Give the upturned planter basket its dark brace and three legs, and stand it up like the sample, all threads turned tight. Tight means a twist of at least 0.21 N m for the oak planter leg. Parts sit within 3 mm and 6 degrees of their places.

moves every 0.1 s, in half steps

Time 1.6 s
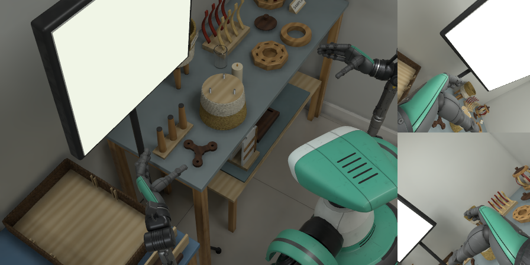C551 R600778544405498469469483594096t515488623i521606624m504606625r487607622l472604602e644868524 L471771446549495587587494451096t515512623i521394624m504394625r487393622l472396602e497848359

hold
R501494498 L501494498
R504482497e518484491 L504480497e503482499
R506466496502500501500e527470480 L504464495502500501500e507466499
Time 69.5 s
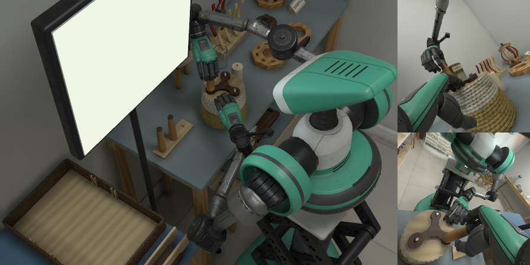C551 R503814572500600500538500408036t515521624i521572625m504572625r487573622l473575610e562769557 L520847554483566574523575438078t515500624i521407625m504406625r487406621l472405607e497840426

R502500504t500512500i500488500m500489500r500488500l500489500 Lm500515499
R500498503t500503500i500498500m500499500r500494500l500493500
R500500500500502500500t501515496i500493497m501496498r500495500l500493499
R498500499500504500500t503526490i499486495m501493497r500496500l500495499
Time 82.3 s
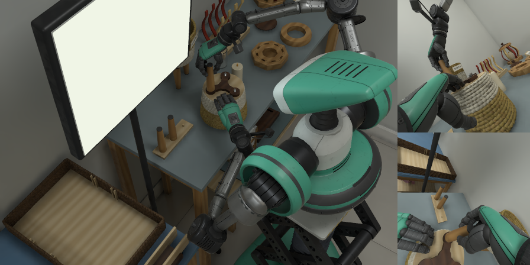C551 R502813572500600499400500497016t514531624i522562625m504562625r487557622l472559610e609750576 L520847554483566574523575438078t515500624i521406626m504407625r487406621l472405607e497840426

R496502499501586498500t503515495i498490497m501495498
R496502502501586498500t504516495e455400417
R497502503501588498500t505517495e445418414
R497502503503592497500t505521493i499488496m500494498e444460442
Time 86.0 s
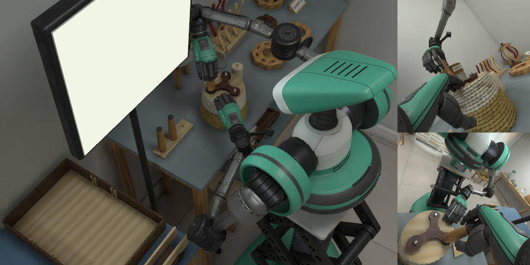C551 R503814572500600499531499405036t515521624i521572626m504573626r487573622l472575610e565772561 L520847554483566574523575438078t515500624i521406626m504406625r487406621l472405607e497840426

R500500503
Re495494496
Lm500514499
hold
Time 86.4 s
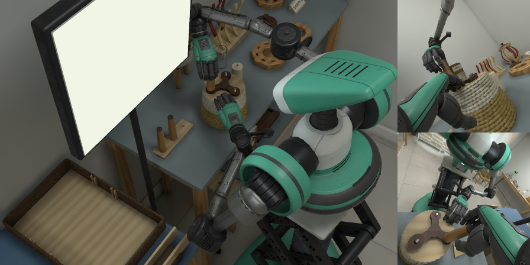C551 R503814572500600500532500405036t515521624i521572626m504573626r487573622l472575610e565771560 L520847554483566574523575438078t515500624i521407626m504407625r487406621l472405607e497840426

Rt500502500i500498500m500499500r500499500l500501500
Rt500507500i500492500m500493500r500493500l500495500 Li500502499
R500500503t500512500i500493500m500488500r500488500l500490499
Rt500505500i500493500m500494500r500494500l500490499
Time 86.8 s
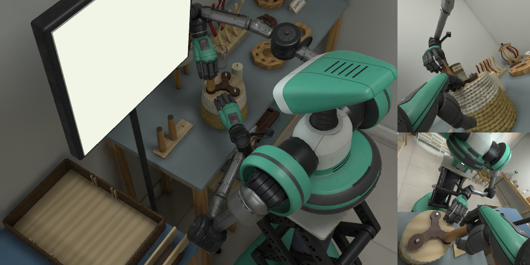C551 R503814572500600500532500405028t515525625i521568626m504569626r487569622l472573610e565771560 L520847554483566574523575438078t515500624i521407625m504407625r487406621l472405607e497840426

R500500503500502500500t500505500i500494500m500494500r500494500l500495500
Rt501507498i499494498m500498499r500494500l500493500
R499500502500502500500t502522492i499488495m500494497
R499500502500512500500t504533485i499482492m500491495 Li500501501
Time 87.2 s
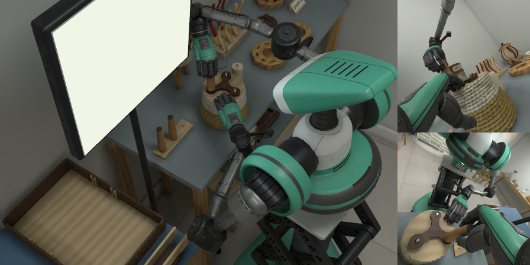C551 R503814573500600500530500405017t515531624i521564626m504562625r487559622l472561609e565771560 L520847554483566574523575438077t515500624i521407625m504407625r487406621l472405607e497840426

R499500502500526500500t503529488i499483494m500492497
R500500500500552500500t504531486i499480493m501491496e561484552 Li500500501
R498500499500584500500
R500500500500602500500t504529487i499480493e618474568
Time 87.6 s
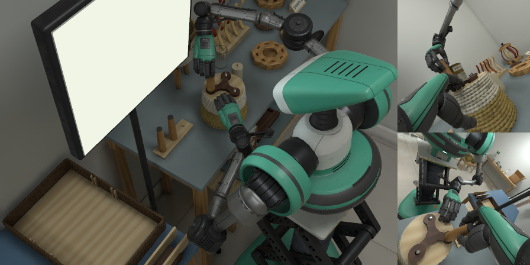C551 R503814573501600501492501400015t515533624i522564625m504562625r487558622l472560609e578769571 L520847554483566574523575438078t515500624i521407626m504407625r487406621l472405607e497840426

R500500500500608500500t504526489i498482494m500492497
R498500499500608500500t504523490i498484494 Lm501513500
R497500497500608500500t504521492i498486495m500493497e599460519
R496500499500604500500t503519493m500494498
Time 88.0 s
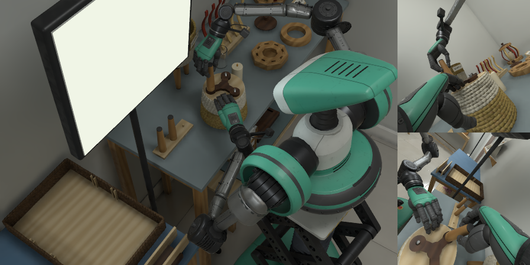C551 R503814573501600500429501429016t515532624i521564625m504562625r487558622l472560609e601762579 L520847554483565574523575438078t515500624i521407626m503407625r487406621l472405607e497840426

R496500499502598501500i499487496m500495498e553434487
R496500499502594501500
R494500498500588500500t503521492e502408454
R493500499500584500500t504523491i499486495m501495498
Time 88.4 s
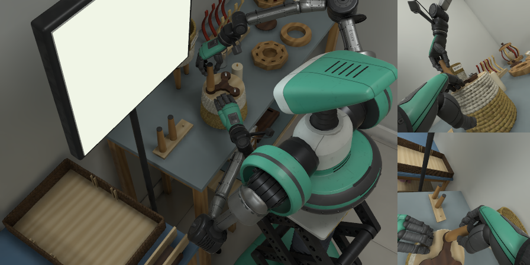C551 R502814572501600500400501502016t514531624i521563625m504562625r487558622l472560609e608746573 L520847554483566574523575438078t515500624i521406626m504407625r487406621l472405607e497840426

R494500500501584498500t505524491m501494498e458398417 Li499501499
R494500500501586498500t505526490i499486495
R495500503503590500500i499485495e436436414
R495500503504598498500e438478450 Li500501500
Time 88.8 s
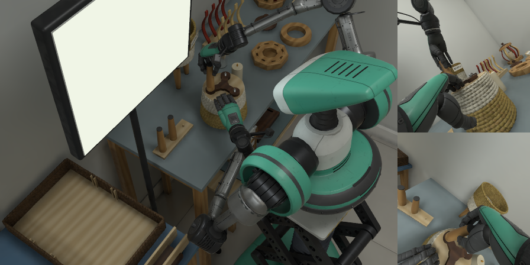C551 R502814572500600499421501561016t513531624i521563625m504562625r487558622l472560609e598727556 L520847554483566574523575438078t515500624i520407625m504406625r487406621l472405607e497840426

R495500503503606497500t506526490e438518487
R493500505501608498500t506525490i499486495e434544510
R495500503501594498500e436552517 Li501501501m501514499
R496500502503554497500
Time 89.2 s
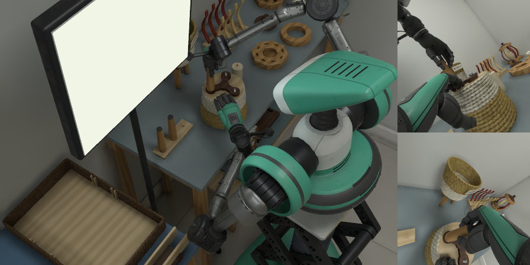C551 R502814572500600499484501599016t514531624i521563625m504562625r487558622l472560609e586734556 L520847554483566573523575438078t515500624i521407625m504406626r487406621l472405607e497840426

R494500500501518498500t506524491
hold
Li500502500
R496500499t506523492i499487496
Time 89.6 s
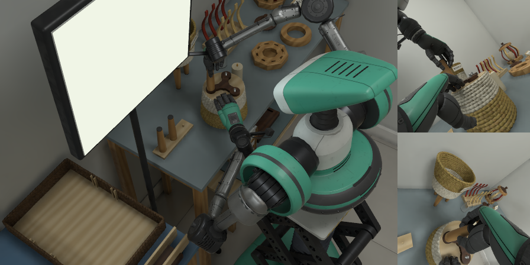C551 R502814572500600500492500600016t513531624i521563625m504562625r487558622l472560609e584735556 L520847554483566573523575438078t515500624i521406625m504406626r487406621l472405607e497840426

hold
Rt504515495i499491497m500496498e498508506 Lm500514498
R496500502t501504499i500498499m500499499
R496500502498492499500t500499500i500501500m500501500r500501500l500501500e504514517
R497500500498478499500t500499500m500502500r500502500l500502500e518518528 Lm500515499
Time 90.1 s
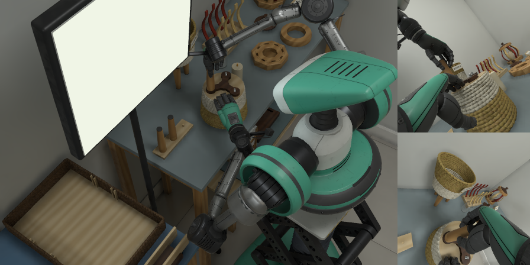C551 R502814573500600500490500599019t513529624i521564625m504563625r487558622l472560609e585736558 L520847554483566573523575438078t515500624i521407625m504406625r487406621l472405607e497840426

R497502500498460499500t500499500i500502500m500502500r500503500l500503500e536526544
R497502500500430500500t500499500i500503500m500502500r500503500l500503500
R500500500499408502500t501494500i500507500m500507500r500509500l500509500
R503500500497398500500t501492500i500507500m500508500r500509500l500511500 Lm499514499
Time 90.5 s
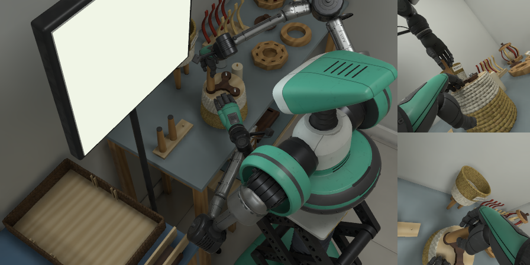C551 R501814572500600500445500583025t513526624i521568625m504566625r487563622l472565609e596742568 L520847554483566573523575438078t515500624i521407625m505407625r487406621l472405607e497840426

R503500500497398500500t502493500r500510500l500510500e572542545
R500500500499404502500t501497500
R500500500499410502500t501500500 Li500502501
R500500500499412502500e524572533
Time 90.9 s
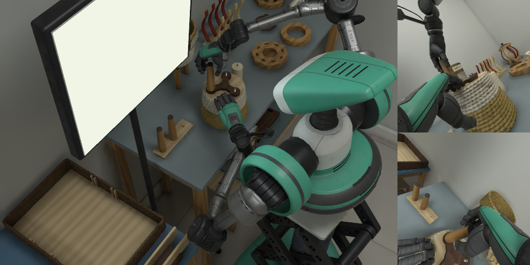C551 R502814572501600500403501526037t515520624i521573625m504572625r487572622l472574609e609752577 L520847554483566574523575438078t515500624i521407625m504407625r487406621l472405607e497840426

R499500502499410502500 Lm500514500
R502502504497408500500
R500500503497404500500
R500500500497402500500
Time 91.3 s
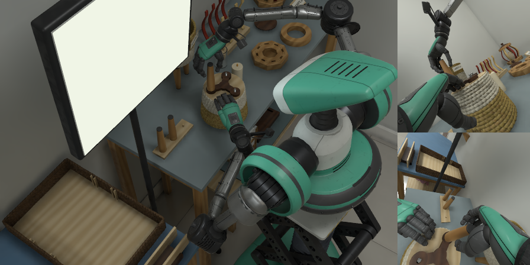C551 R503814573501600501409501459036t515521624i521573625m504572625r487573622l472575609e607766581 L520847554483565574523575438077t515500624i521407626m504407625r487406621l472405607e497840426

R500502500497398500500
R499502502499396502500e409524478 Li500501500
R499502502499396502500
R499500502500396500500 L498512499i499501499m499513499
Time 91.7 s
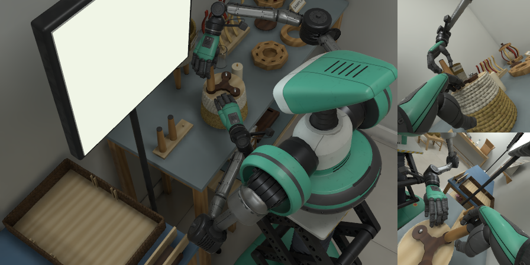C551 R503814573500600500463500407036t515521624i521573625m504572625r487573622l472575609e588773577 L520847554483565574523575438077t515500624i521407626m504407625r487406621l472405607e497840426

R499502502500396500500 Lm499513499
R497500500501410498500 Li500501499
R500500497500440497500e419486434 Lm500513500
R501498498501466498500e452478454
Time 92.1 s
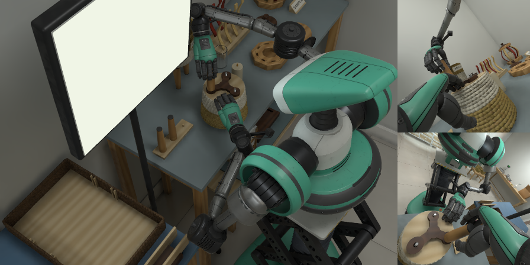C551 R503815573499600499521499402036t515521624i521573625m504572625r487573622l472575609e567773563 L520847554483565574523575438078t515500624i521407625m504407625r487406621l472405607e498840426

R500496503503484500500 Li500500501m500513500e498500499
Re489494491
R499504502
hold
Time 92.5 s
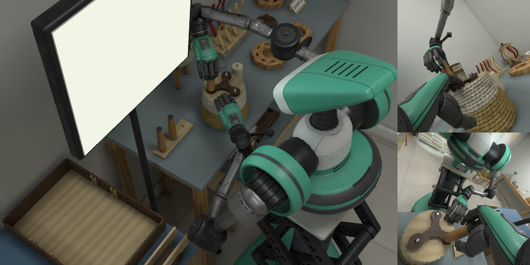C551 R503814573500600499532499405036t515521624i521573625m504572625r487573622l472575609e564771559 L520847554483566574523575438078t515500624i521406625m504406626r487406621l472405607e497840426

hold
Rt500504500i500497500m500497500r500495500l500496500
Rt500509500i500491500m500491500r500489500l500490500 Lm500513499
R497500500500502500500t500511500i500489500m500489500r500494500l501489500
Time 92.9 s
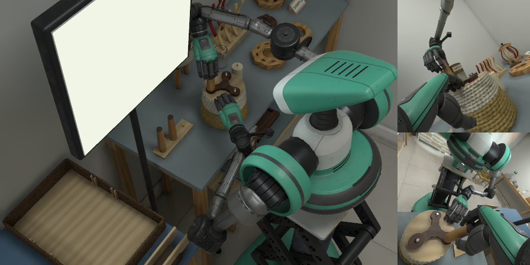C551 R503814573500600500532500405025t515526624i521567625m504567625r487565622l472568609e564771559 L520847554483566574523575438078t515500624i521406625m504406626r487406621l472405607e497840426

Rt500508498i500496499m500499499r500497499l501496500
R500500500500502500500t500498500i500499500m500499500r500497499l500498500
R500500500501506498500t500502499i500497499m500499500r500495500l500497500
R500500500501518498500t501517496i499489498m501493499r500494500l500495500
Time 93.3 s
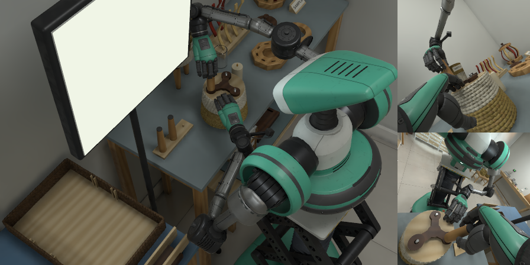C551 R503814573501600500527500404020t515528624i521564625m504563625r487561622l472563609e565771560 L520847554483566574523575438078t515500624i521406625m504406625r487406621l472405607e497840426

R499502502500534500500t503531488i499483494m501491497
R499500502500564500500t505535484i499481492m500491496 Lm499514499
R498502499500592500500i499480492
R501500498500604500500t506533485i499478492m500491497r500499500l500499500 Li501501500
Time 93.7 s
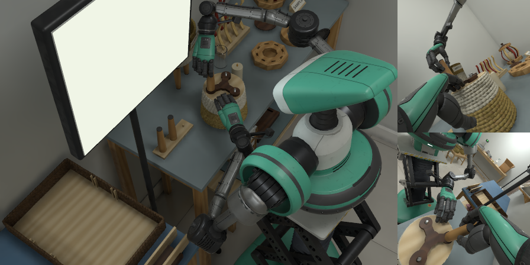C551 R502814573501600501484501401015t514532623i521564625m503561624r487558621l473560609e580769572 L520847554483565574523575438078t515500624i521406625m504407625r487406621l472405607e497840426

R500500497500608500500e620478550 Lm500513499
R498500496500608500500t506531486i498478492
R497500497502606501500t506528488i497482493m501493497e592460515 Li500501500
R497502497502602501500t506524491i498485495m501494498
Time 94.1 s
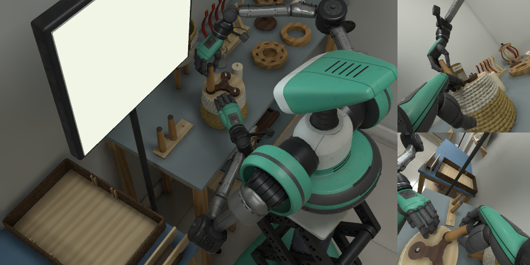C551 R503814573501600500413501451015t513532623i521563625m504560625r487557621l472559609e603763579 L520847554483565574523575439078t515500624i522407625m503407625r487406621l472405607e498840426

R496502499502598501500t506520493i499487496m501496498e549434486
R496502499500592500500t505518494i499488496
R496502499501586498500t505516495i499489497m500497499e496410458 Lm501512500
R497502500501584498500 Li499501500
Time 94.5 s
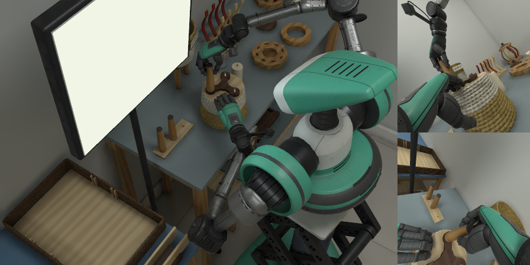C551 R502814572500600499401500516016t514531624i522563625m504561625r487557621l472559609e608747574 L520847554482565574523575439078t515500624i521407625m503407625r487406621l472405607e498840426

R496502502504584498500t505518494i499488496
R496502505504586498500t506520493i499487495m501496498e458454457
R496502505503592497500e453496484
R495502506503602497500t506522492i498486495e440524499 Lm501512500
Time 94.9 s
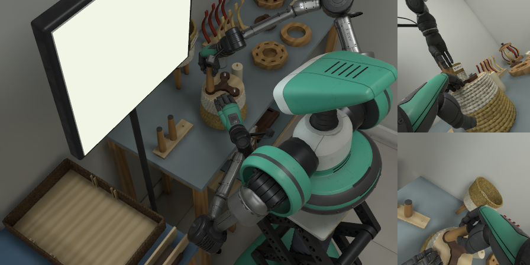C551 R502814572500600498432501573016t514531624i522563625m504561624r487557621l472559609e601737566 L520847554483565574523575439078t515500624i521407625m503407625r487406621l472405607e497840426

R495502506504608498500t506525491i498484495m500495498e422524489 Li500501500
R495502506504608498500t507528489i498483494m500494498e412512468 Lm502512501
R495502506503580497500
R496502505503538497500
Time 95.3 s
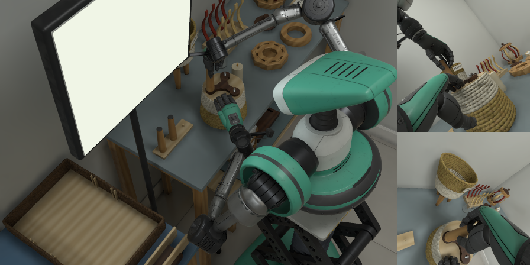C551 R502814572500600499491501600015t514531624i520563625m504561625r487557621l472559609e586740562 L520847554483565574524575439078t515500624i521406625m505406626r487406621l472405607e497841426

Rt507526490
Rt507525491i500484495m501495498
Rt507523491i500485495
Rt506521492i500486495m500496498 Lm500513499
R495502503501498498500t503510497i499493498m500498499
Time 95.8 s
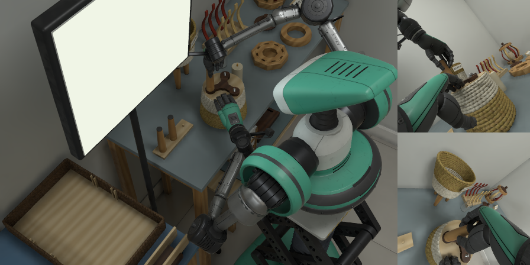C551 R502814572500600500493500600016t515531624i522563625m504561625r487557621l472559609e585740561 L520847554483566573524575438078t515500624i521406625m505406626r487406621l472405607e497841426

R493502502501496498500t499500500i499500500m499500500 Li500502501
R494502500500486500500t500499500i499501500m500501500r500501500l500501500
R496502499500472500500t500499500i500502500m500502500r500502500l500502500
R497500500500448500500t501498500i500502500m501502500r500503500l500503500 Lm500513499
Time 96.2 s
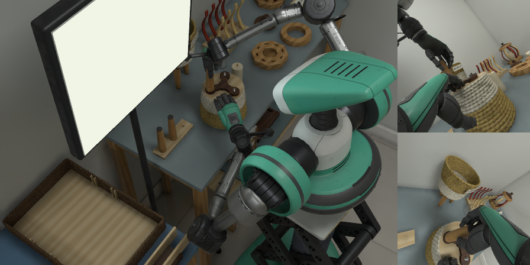C551 R501814572500600500477500597020t514529624i521565626m503563625r487559621l472561609e587740563 L520847554483566574524575438078t515500624i521407626m504406626r487406621l472405607e497840426

R499500502498420499500t500497500i500503500m501503500r500504500l500504500e564506536
R502500501498402499500t501491500i500508500m501509500r500513500l499512500 Li501501500
R502500501499398502500t501493500i500506500m500509500r500513500l500513500e577530545
R502500501499402502500m500506500 Lm500513499
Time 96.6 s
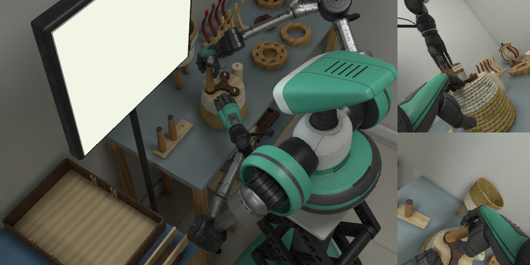C551 R501814572501600500419501558036t515521624i521572626m504572625r487571621l472573609e602744571 L520847554483566574523575438078t515500624i521407626m504407625r487406621l472405607e497840426

R502500501499408502500
R500500503499412502500
R499500504499412502500e516580534 Li500501500
R502502504499410502500t500501501
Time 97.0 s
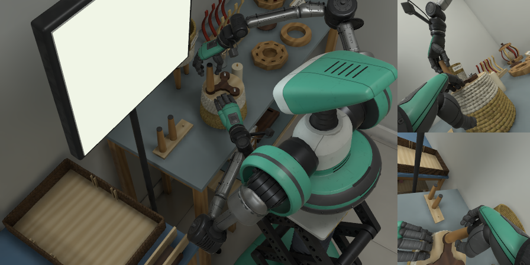C551 R502814572500600500400500495037t515520624i521572626m504573625r487573621l472575609e609757579 L520847554483565574523575438078t515500624i522407626m504407625r487406621l472405607e497840426

R503504505497406500500
R500500503497402500500 Li499501500
R499500502497400500500 Lm499512499
R499502502499398502500e419526484
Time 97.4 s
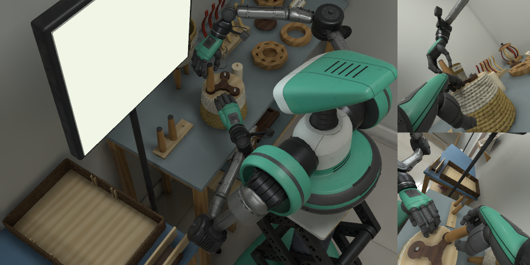C551 R502814572500600500429500430036t515521625i521572626m504573625r487573621l472575609e601770581 L520847554483566574523575438078t515500624i521407625m504407625r487406621l472405607e497840426

R500502500499396502500
R500500500500396500500
R499502502500396500500
R497500503500398500500
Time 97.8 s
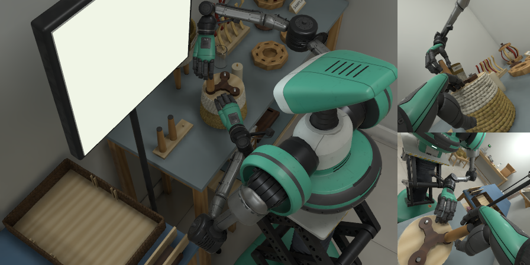C551 R502814573499600499489499401036t515521625i521572626m504573625r487573621l472575609e579774572 L520847554483566574523575438078t515500624i521407625m504407625r487406621l472405607e498840426

R500502500501420498500
R500500497503448497500e435482437
R502498501504474498500
hold
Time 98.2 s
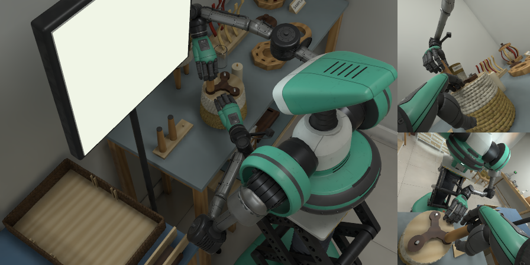C551 R502814572500600499531499405036t515521625i521572626m504573625r487573621l472575609e564772560 L520847554483565574523575438078t515500624i521407625m504406625r487406621l472405607e497841426

hold
hold
Rt500503500i500498500m500499501r500499500l500498500 Li501501500m500513500
R498500499t500509500i500492500m500493501r500493500l500493500
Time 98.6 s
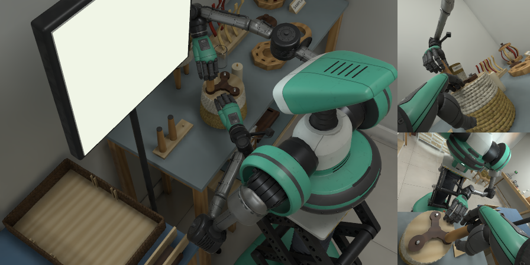C551 R503814572500600500532500405034t515523625i521571626m504572626r487573621l472574609e564772560 L520847554483566574523575438078t515500624i521406625m504406625r487406621l472405607e497841426

R498500499500502500500t500506500i500488500m500488500r500488500l500488500
Rt500506500i500494500m500494500l500495500 Li500502500
R499500502500502500500i500497499m500497499r500495500l500495500
R499500502500504500500t501514496i500494498m500498499r500496500l500496500
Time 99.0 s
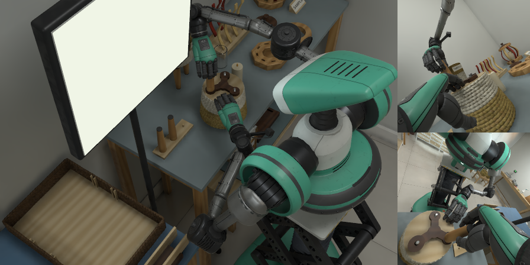C551 R502814572500600500530500405020t515529625i521564626m504564625r487562621l472565609e565771560 L520847554483566574523575438078t515500624i521407625m504406625r487406621l472405607e497841426

R500500500500516500500t502521492i499489496m500496497
R500500500500534500500t502515495i499491498m500497499e544486537
R500500500500566500500t503517494i499489496m500497498
R501500498500594500500t503521492i500487495m500495498
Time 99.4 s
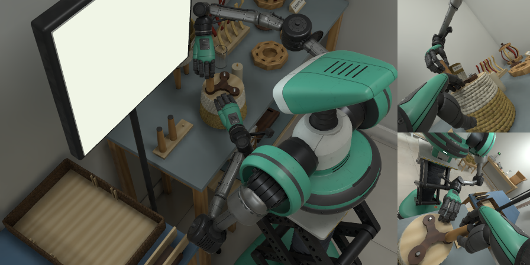C551 R502814572500600501503501400017t515531624i521564625m504563625r487559621l472562609e574769568 L520847554483566574523575438078t515500624i521407625m504407625r487406621l472405607e497840426

R501500498500606500500t504525490i499484494m500494498
R498500499500608500500t505529488i499483494m501493498
R498500499500608500500t506532486i499481493m501492497
R498500499500606500500t506533485e589462515
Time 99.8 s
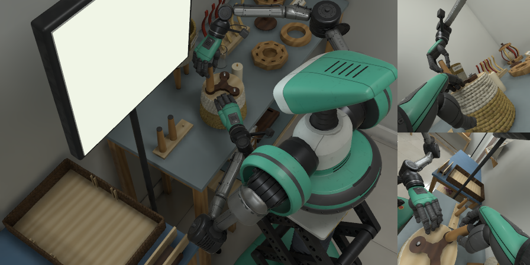C551 R502814572501600500424501435015t514532624i522563625m504563624r487559621l472562609e598766579 L520847554483565574523575438078t515500624i521407625m504407625r487406621l472405607e497840426

R497500500500602500500 Li499501501
R496500499502596501500t506530487i498482493e544430485
R496500499502590501500t506528488i498483494m500493497
R496500499501586498500t506527489i498484494 Li500501500m501512500
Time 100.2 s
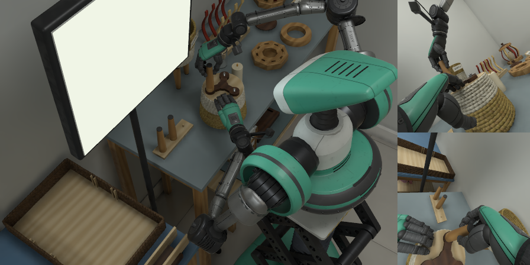C551 R502814572500600499400500500016t514532624i522563625m504562624r487559621l472562609e609752577 L520847554483565574523575438078t515500624i520407626m503407625r487406621l472405607e497840426

R496500502501586498500t506526490m500494498
R496500502503586500500t506525490i499485495
R497500503504586498500t506524491e458454459
R496500505503592497500e450496484
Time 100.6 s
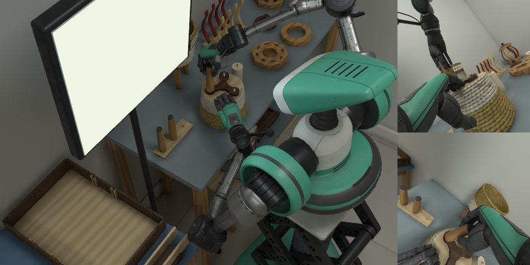C551 R502814571500600499415500552016t514532624i521563625m504563625r487559621l472562609e603738567 L520847554483565574523575439078t515500624i521407626m504407625r487406621l472405607e497840426

R495500506503602497500t505523491e438516492 Li500501500
R495500506503608497500
R495500506503608497500
R496500505504580498500
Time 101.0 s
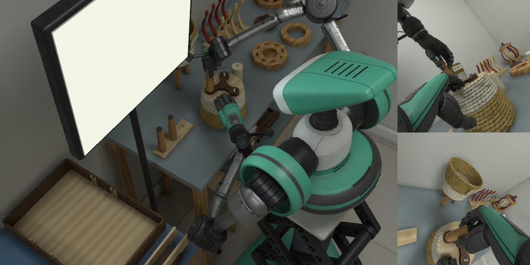C551 R501814571499600499483501598015t512532623i522562625m504563625r487559621l472562609e588740563 L520847554483566574523575438078t515500624i521406625m504406625r487406621l472405607e497840426

R497500503503538497500t508523491i498487495
Li500502500
hold
Rt511523492m501493497
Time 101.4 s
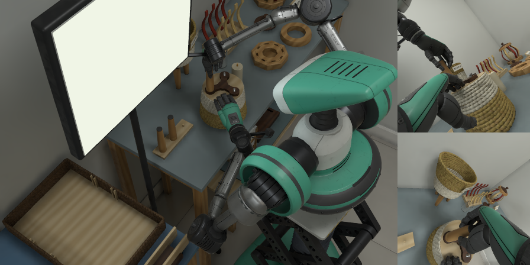C551 R501814572500600500492500600016t511532623i521562625m504563625r487559621l472562609e584740561 L520847554483566574523575438078t515500624i521407625m504406625r487406621l472405607e497840426

Rt511524491
R500500503
R500500506 Lm500513500
Rt511526490i499486495m500492497
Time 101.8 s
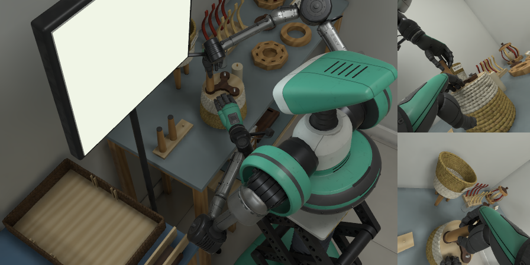C551 R501814572500600500491500600016t512532624i521562625m504563625r487559621l472562609e584740561 L520847554483566574523575438078t515500624i521407625m504406625r487406621l472405607e497840426

hold
hold
R499500504500500500500t508519494i499490497m500495498
R499500504500496500500t502506498i499497499m500499499 Lm500514499
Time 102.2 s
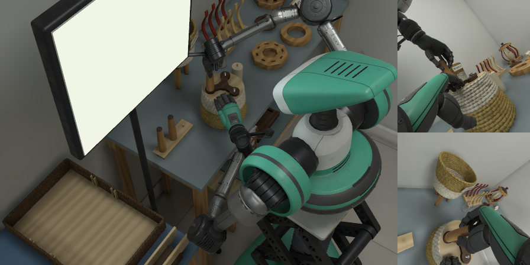C551 R501814572500600500491500600016t513532624i522562625m503563625r487559621l472562609e584740561 L520847554483566573523575438078t515500624i521406625m504406626r487406621l472405607e497840426

R497500503500482500500t500499500i500501500m500501500r500501500l500501500e513494503
R499500502500466500500t500499500i500502500m500502500r500502500l500502500
R499498502499440502500t500499500i500502500m500502500r500503500l500503500
R500500500499418502500t500499500i500503500m500503500r500503500l500503500e569510540
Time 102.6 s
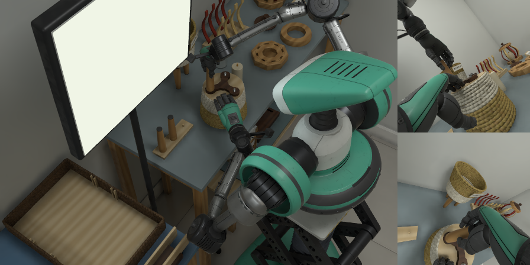C551 R501814572500600500458501591022t513528624i522564625m503565625r487561621l472564609e590740564 L520847554483566574523575438078t515500624i521407625m504406625r487406621l472405607e497840426

R502500501499408502500t500494499i500506500m500506500r500508500l500508500
R503500500499406502500t501492500i500507501m501507501r500510500l500510500e572530542
R503500500499406502500t502493500r500509500l500509500 Lm501514499
R500500500499408502500t502497500
